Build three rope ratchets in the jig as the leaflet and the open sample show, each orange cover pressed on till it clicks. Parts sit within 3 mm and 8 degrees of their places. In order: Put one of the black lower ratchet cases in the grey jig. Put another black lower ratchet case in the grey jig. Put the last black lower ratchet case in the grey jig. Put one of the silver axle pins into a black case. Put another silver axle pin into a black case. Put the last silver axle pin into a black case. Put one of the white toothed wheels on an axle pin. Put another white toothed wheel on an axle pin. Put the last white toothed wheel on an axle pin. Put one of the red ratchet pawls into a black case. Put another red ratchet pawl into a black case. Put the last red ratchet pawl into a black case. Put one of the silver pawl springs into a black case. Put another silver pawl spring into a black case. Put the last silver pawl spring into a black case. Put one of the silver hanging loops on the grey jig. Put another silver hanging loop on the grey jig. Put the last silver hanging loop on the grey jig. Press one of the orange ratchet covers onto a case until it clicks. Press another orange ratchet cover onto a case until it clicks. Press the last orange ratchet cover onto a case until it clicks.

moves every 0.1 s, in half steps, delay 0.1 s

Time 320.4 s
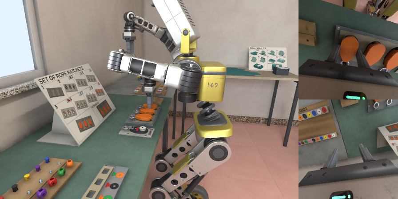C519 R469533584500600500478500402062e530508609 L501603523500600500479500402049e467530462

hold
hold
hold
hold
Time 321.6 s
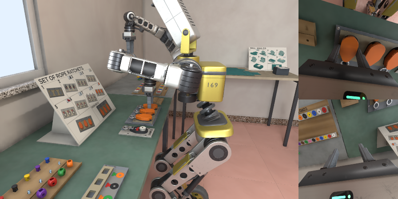C519 R469533584500600500478500402062e530508609 L501603523500600500479500402049e467530462

hold
hold
hold
hold
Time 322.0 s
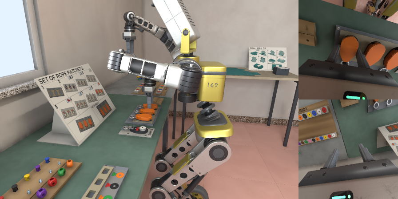C519 R469533584500600500478500402062e530508609 L501603523500600500479500402049e467530462

hold
hold
hold
hold
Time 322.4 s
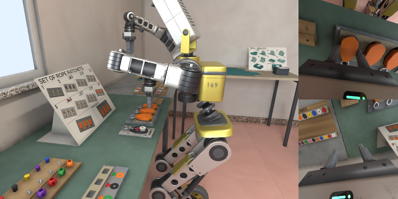C519 R469533584500600500478500402062e530508609 L501603523500600500479500402049e467530462

hold
hold
hold
hold
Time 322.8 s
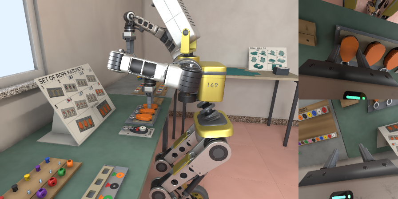C519 R469533584500600500478500402062e530508609 L501603523500600500479500402049e467530462

hold
hold
L500514500
L500522500
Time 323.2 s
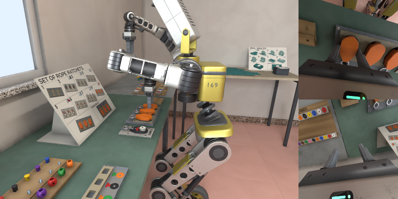C519 R469533584500600500478500402062e530508609 L501603523500600500479500402049e467530462

L501522498
hold
L500512500499500497500
L500506500
